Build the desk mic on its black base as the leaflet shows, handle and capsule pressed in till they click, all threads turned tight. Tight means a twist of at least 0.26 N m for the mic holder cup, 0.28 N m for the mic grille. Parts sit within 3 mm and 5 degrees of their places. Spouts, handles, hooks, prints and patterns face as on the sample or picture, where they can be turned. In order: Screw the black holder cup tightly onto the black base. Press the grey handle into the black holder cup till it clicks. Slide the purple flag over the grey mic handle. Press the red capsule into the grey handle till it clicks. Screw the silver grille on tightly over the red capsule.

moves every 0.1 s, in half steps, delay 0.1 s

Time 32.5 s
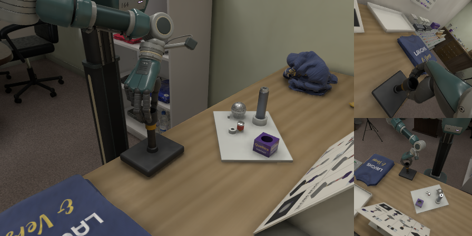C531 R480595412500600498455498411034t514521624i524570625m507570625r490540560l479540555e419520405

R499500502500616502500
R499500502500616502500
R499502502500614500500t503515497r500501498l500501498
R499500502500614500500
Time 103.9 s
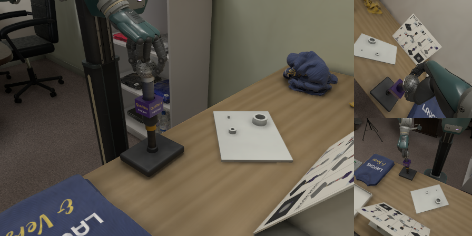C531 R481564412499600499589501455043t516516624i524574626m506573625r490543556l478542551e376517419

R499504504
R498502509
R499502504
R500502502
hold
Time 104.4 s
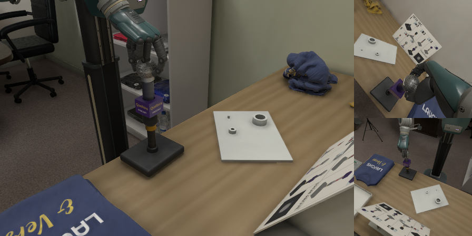C531 R481564412499600500589501455043t515516624i524573626m506573625r490543556l478542551e376517419

hold
R499504502
R499502504
R502500508
R502500508
R500500508
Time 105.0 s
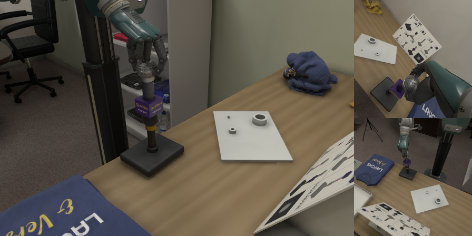C531 R481564412499600500589501455043t515516624i524573626m506573625r490543556l478542551e377517419

R502498508
R503498503
R503500503
R501502504
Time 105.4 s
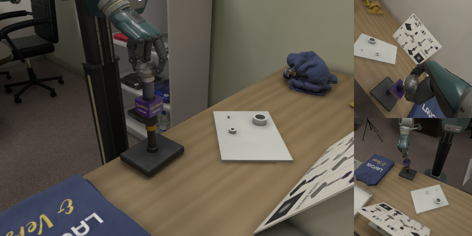C531 R481564412499600500589501455043t515515624i524573626m506573625r490543556l478542551e377517418

hold
R501504504
R503504505
R504502507
R501500504
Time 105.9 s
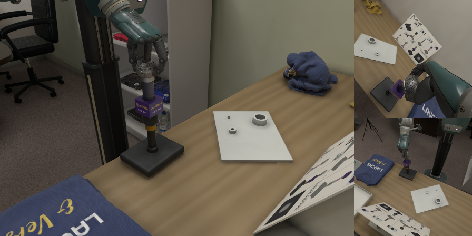C531 R481564412499600499589501455043t515515624i524573626m506572625r490543556l478542551e377517418

R500500502
hold
R500502502
R500504502
hold
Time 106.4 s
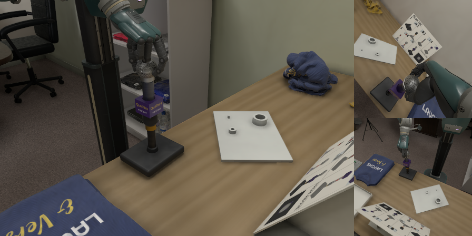C531 R481564412499600500589501455043t515515624i524573626m506572625r490543556l478542551e377517418

R503502503
R502500501
R500500500
hold
R500502500
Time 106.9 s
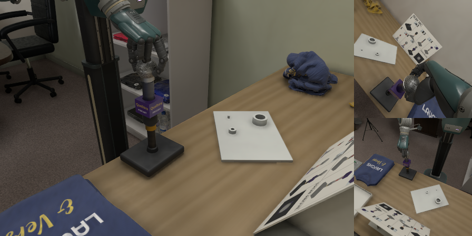C531 R481564412499600500589501455043t515515624i524572626m506572625r490543556l478542551e377517418

R500504502
hold
hold
R501500498
hold
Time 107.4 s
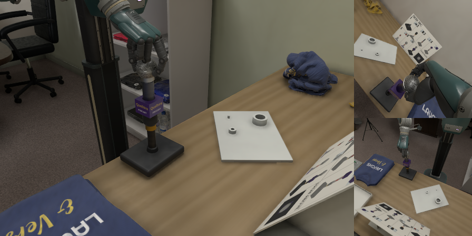C531 R481564412499600500589501455043t515515624i524572626m506572625r490543556l478542551e377517418

R500500502
R500498500
R500498498
R500500498
R500502500
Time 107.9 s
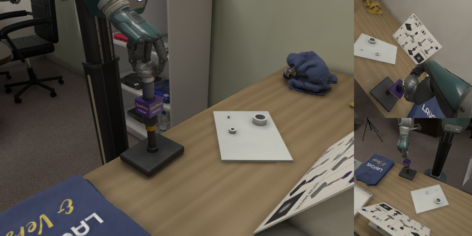C531 R481564412498600500589501455043t516514624i524572626m506572625r490543556l478542551e377517419

R499504502
hold
R500504500
R498502499
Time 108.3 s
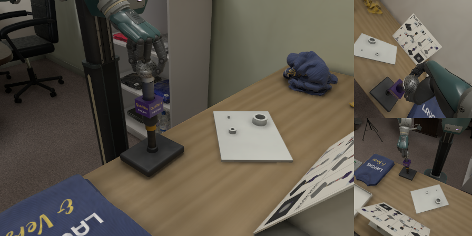C531 R481564412499600500589501455043t516515624i524572626m506572625r490543556l478542551e377517419

R496500501
R499500502
R499502502t499516498m500495499
R499504502
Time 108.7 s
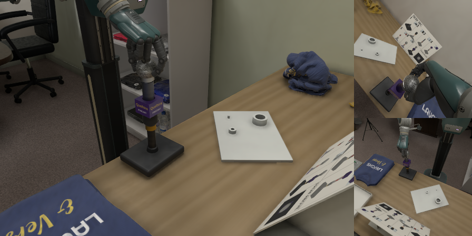C531 R481564412499600500589501455043t516515624i524573626m506572625r490543556l478542551e376517419

R499504504
hold
R497504503
R494500501
R495500503
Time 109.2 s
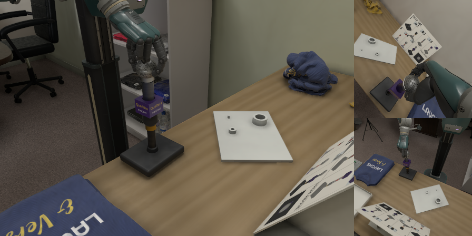C531 R481564412499600500589501455042t516515624i524573626m506572625r490543556l478542551e376517419

R495500505
R495498503
R499500502t499513498i499490498m500493498
hold
R499502504
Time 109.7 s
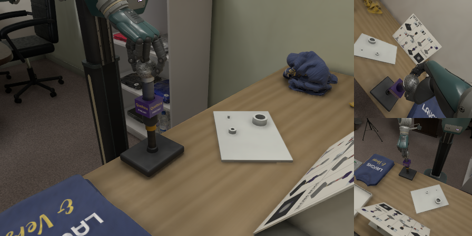C531 R480564412499600500589501455043t516516624i524574626m506573625r490543556l478542551e376517419

R499504504
hold
R495504505
R495502505
R498500507
R500500506
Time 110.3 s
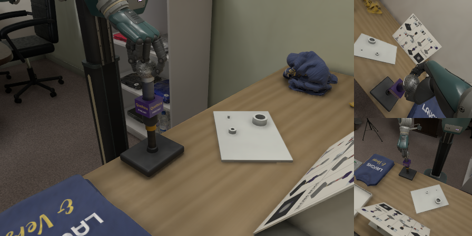C531 R480564412499600500589501455042t516516624i525574626m506573625r490543556l478542551e376517419

R500502506
hold
R500504506
hold
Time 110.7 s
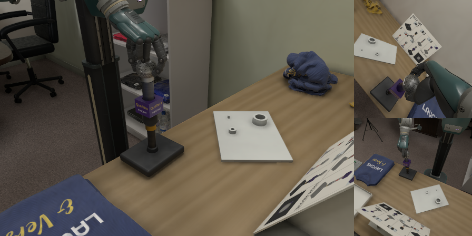C531 R481564412499600500589501454042t515516624i525574626m506573625r490543556l478542551e376517419

R498502507
R500500508
R502502508
Rt502513498
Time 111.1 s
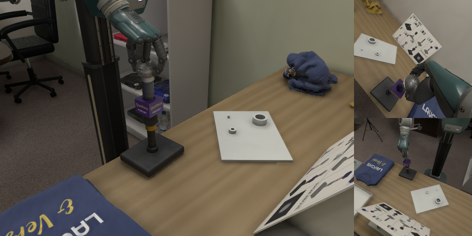C531 R481564413499600500589501454042t514516624i524574625m506573625r490543556l478542551e376517419

R500504506
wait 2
R500502508
hold
R501502506
Rt503514498
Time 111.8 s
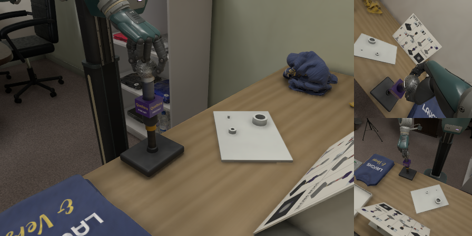C531 R481564413499600499589501454043t514516624i524573625m506573625r490543556l478542551e377517419

hold
R499502504
R500502506
R502498508
hold
R501502506t504515498i498491498
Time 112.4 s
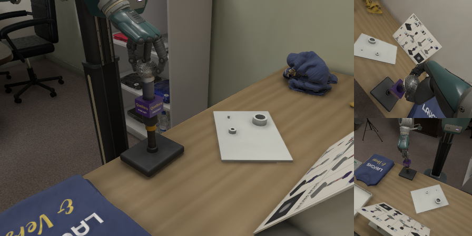C531 R481564413498600500589501455043t514515624i524573625m506573625r490543556l478542551e377517419

R501502504
R501504504
hold
R502502508
R501500506
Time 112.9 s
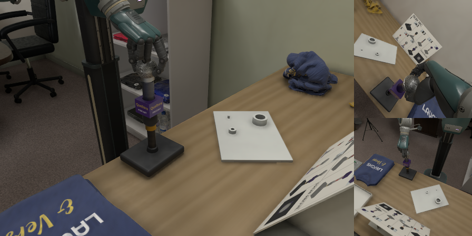C531 R481564412499600499589501455042t515515624i524572625m506572625r490543556l478542551e377517418

R501500504
R501502504
hold
R501504504
hold
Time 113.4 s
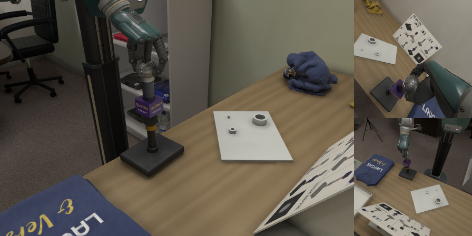C531 R481564412499600500589501455042t515515624i523572625m506572625r490543556l478542551e377517418

R503502505
R501500504
hold
R499502504
R499504504
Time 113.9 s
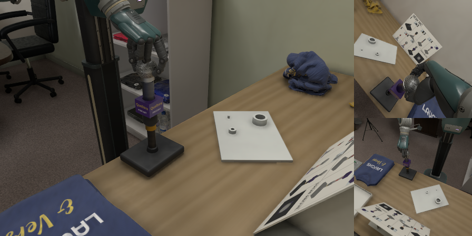C531 R481564412498600500589501455043t515515624i523572625m506572625r490543556l478542551e377517418

hold
R501504504
R503502503
R501500504
R500502502
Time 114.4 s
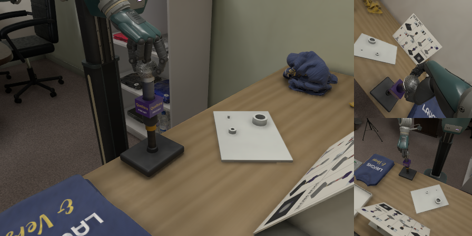C531 R481564412499600500589501455043t515515624i523572625m506572625r490543556l478542551e377517418

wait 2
R501504504
R501502504
R502500501i500493499
hold
R500502502
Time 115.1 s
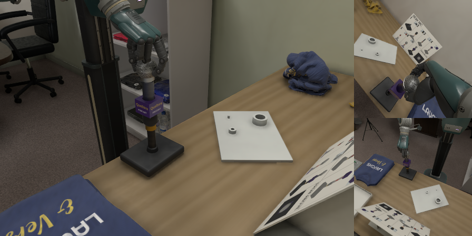C531 R481564412498600500589501455043t516515624i524572625m506572625r490543556l478542551e377517418

hold
R500504502
hold
R502504501
R502502501
hold
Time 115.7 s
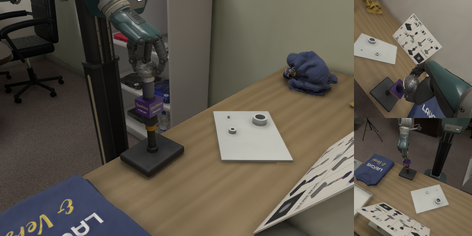C531 R481564412499600500589501455043t516514624i524572625m506571625r490543556l478542551e377517418

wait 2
R502506501
R502510501
R502514501
R502500501t501516498m499496499
hold
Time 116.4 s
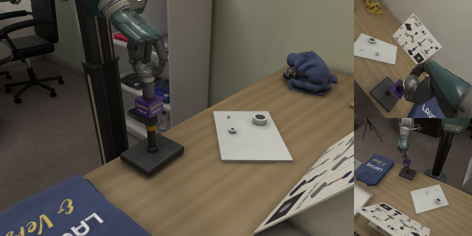C531 R481564412499600499589501455042t516514624i524572625m506571624r490543556l478542551e377517418

R502500501
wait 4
R502502501
hold
hold
hold
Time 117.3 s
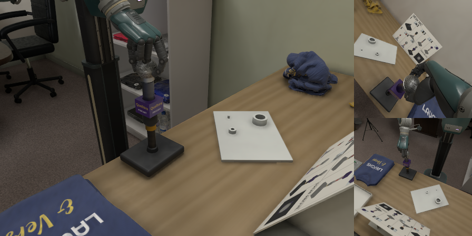C531 R481564412499600500589501455042t516514624i524572625m505571624r490543556l478542551e377517418

R500504502
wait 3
R500502502
R500500502
R500498502
hold
R501498504
R503496503
R503500503
hold
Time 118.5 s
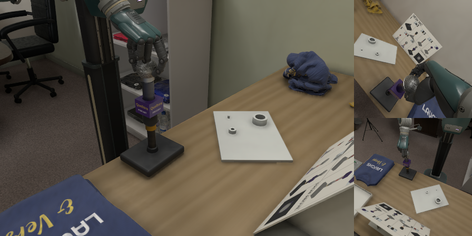C531 R481564412498600500589501455043t515514624i524572625m505571625r490543556l478542551e377517418

R501502504
R501504504t500516498m501496499
R500506502
R500506502
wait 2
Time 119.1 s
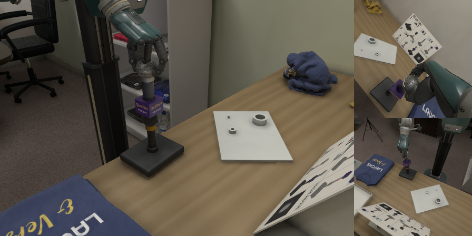C531 R481564412499600500589501455042t515515624i524572625m506572625r490543556l478542551e377517418

R499504502
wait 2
R501502504
R504500501
hold
R502498500
R502496500
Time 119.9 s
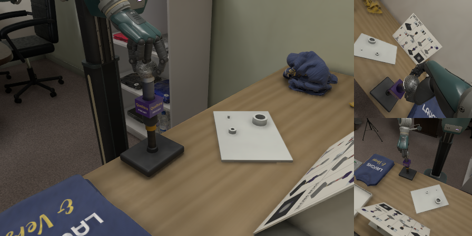C531 R481564412498600500589501455042t515514624i524572625m506572625r490543556l478542551e377517418

R500498502t502516498i498493499
R500500502
R500502502
R500504502
R500506502
R502504500
R500502498
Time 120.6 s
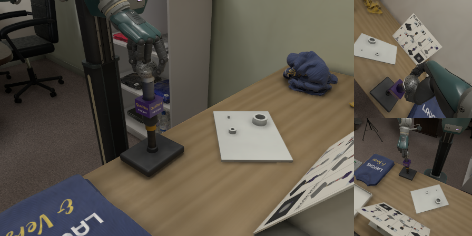C531 R481564412499600500589501455042t515514624i524572625m506572625r490543556l478542551e377517418

R498500500
R499500502
R501502504
R500504502
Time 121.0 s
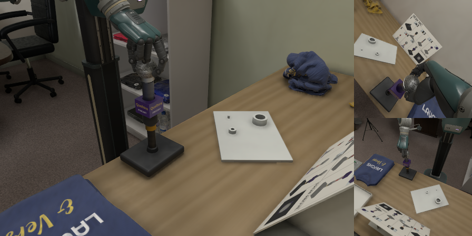C531 R481564412499600500589501455042t515515624i524572626m506572625r490543556l478542551e377517419

hold
R499504502
R499502504
hold
R499500502
R499498504
R500498506
hold
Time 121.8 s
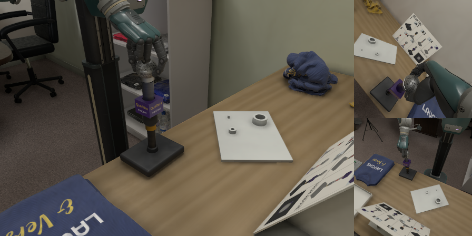C531 R481564412499600500589501455042t515515624i524573626m506572625r490543556l478542551e377517419

R504496507
hold
R503498505
R501500506
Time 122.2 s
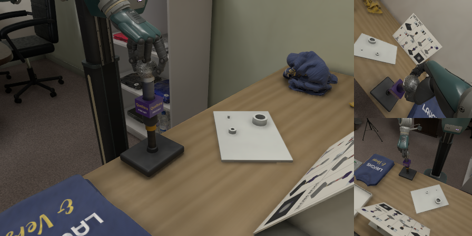C531 R481564412498600500589501455043t515515624i523573626m506572625r490543556l478542551e377517418

R500504506
R499506504
R501506504
R501508504
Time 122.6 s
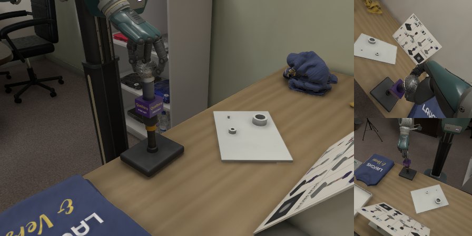C531 R481564412499600499589501455042t515515624i523573626m506572625r490543556l478542551e377517418

R499506504
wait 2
R499504504
hold
R503500503
hold
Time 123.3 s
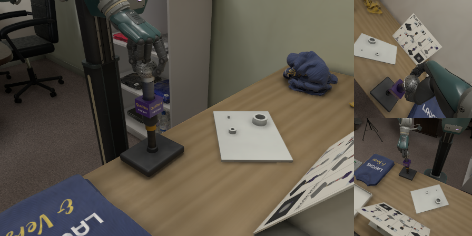C531 R481564412499600499589501455042t515515624i523572626m506572625r490543556l478542551e377517419

R501502504
R499504504
hold
R501506504
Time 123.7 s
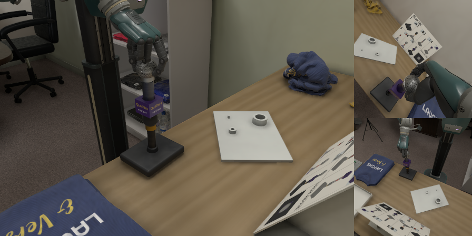C531 R481564412499600500589501455042t515515624i523572626m506572625r490543556l478542551e377517418

R503504503
R502502501
hold
R500502502
hold
R500504502
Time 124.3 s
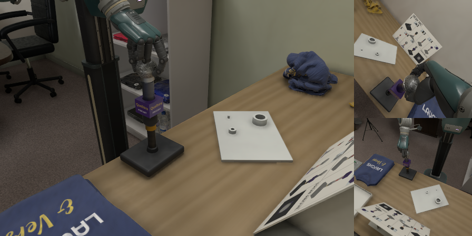C531 R481564412499600500589501455042t515515624i523572626m506572625r490543556l478542551e377517418

hold
R502504501
R502502500
R500502500
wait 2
R500504502
hold
R501502498
R500502500
R499502502
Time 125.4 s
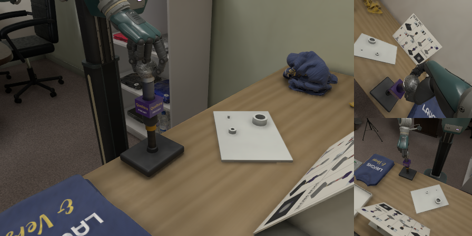C531 R481564412499600500589501455042t515515624i523572626m506572625r490543556l478542551e377517418

hold
R500504502
R500506502
R500504500
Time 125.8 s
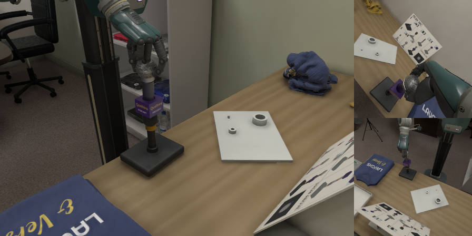C531 R481564412499600500589501455042t515515624i523572626m506572625r490543556l478542551e377517419

R500502498
R500502500
Rt501516498i500493499m499495500
R499504502
hold
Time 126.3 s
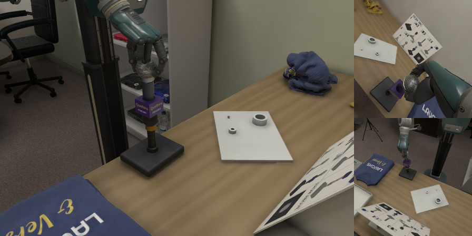C531 R481564412499600500589501455042t516515624i524572626m506572625r490543556l478542551e377517419

R500506502
R500504500
R498502499
hold
R500500498
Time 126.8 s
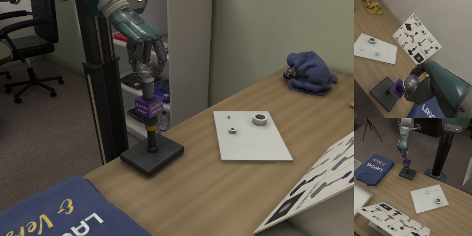C531 R481564412499600500589501455042t516515624i525573626m506572626r490543556l478542551e377517419

R498498499
R498500500t499515498i499492498m500495498
R499502502
R499504502
R499504502
R499504502
R498504500
R496502501
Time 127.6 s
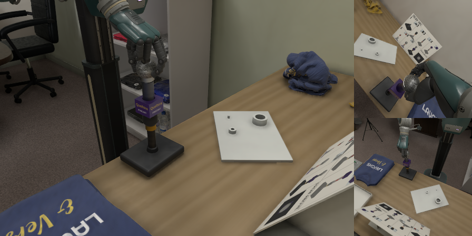C531 R481564412499600500589501455042t516515624i525573625m506572625r490543556l478542551e376517419

R497500503
R499502502
R500504502
hold
R499506502
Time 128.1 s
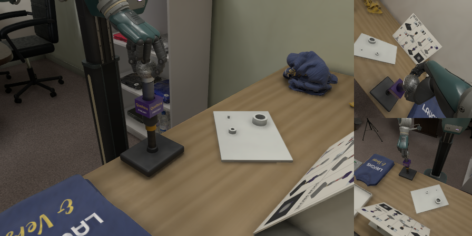C531 R481564412499600500589501455042t516516624i525573625m506572625r490543556l478542551e376517419

hold
R499502504
R499500504
R499502502
hold
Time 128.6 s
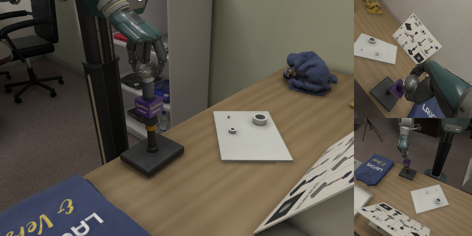C531 R481564412499600500589501455042t515516624i525573625m506572625r490543556l478542551e376517419

hold
R499504502
hold
R500502506
hold
R499502504
hold
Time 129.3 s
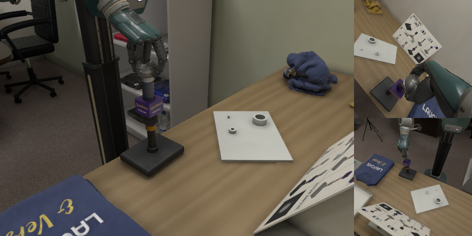C531 R481564412499600500589501455042t515516624i525573625m506572625r490543556l478542551e376517419

hold
R499504502
R499502504
R500500508
R502500508
R504500507
R504498507
R501498506
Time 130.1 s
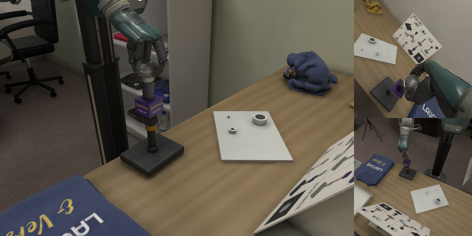C531 R481564413499600500589501455042t514516624i525573625m505572625r490543556l478542551e377517419

R499500504
R499502504t503514498
hold
R499504504
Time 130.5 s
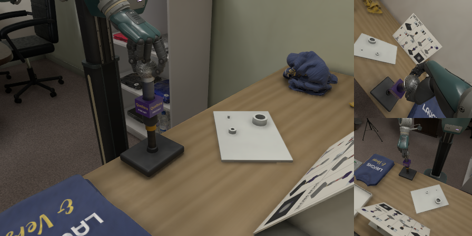C531 R481564413499600500589501455042t513516624i525573625m505572625r490543556l478542551e377517419

R501504506
R506500507
R503500503
R500500502
Rt504515498i498492499
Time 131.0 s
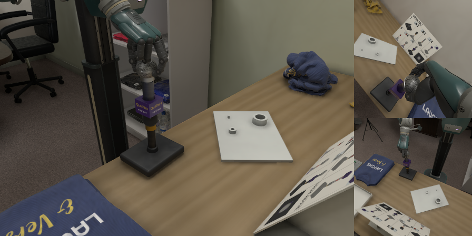C531 R481564412498600500589501455042t514515624i524572625m505572625r490543556l478542551e377517418

R499502504
R499504504
hold
R503502503
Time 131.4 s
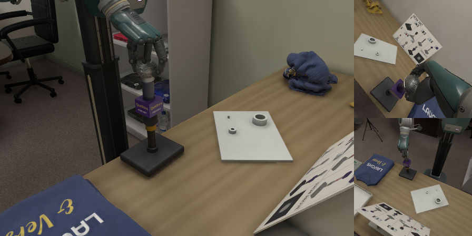C531 R481564412499600500589501455042t514515624i524572626m505572625r490543556l478542551e377517419

R505500503
R503500503
R500502502
hold
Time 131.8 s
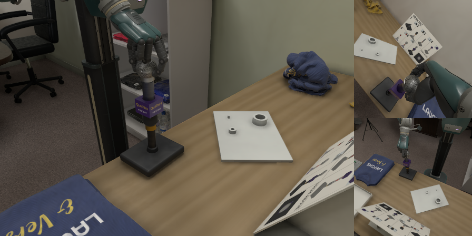C531 R481564412499600500589501455042t514515624i523572626m505572625r490543556l478542551e377517418

R499504502
hold
R502502501
R506500500
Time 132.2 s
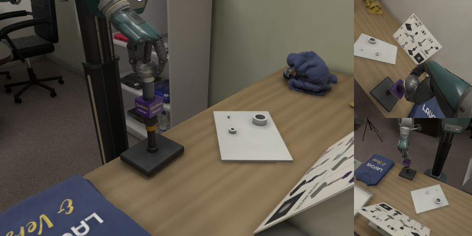C531 R481564412499600500589501455042t515515624i523572626m505572625r490543556l478542551e377517419

R506500500
R508500500
R504498499
R500498500
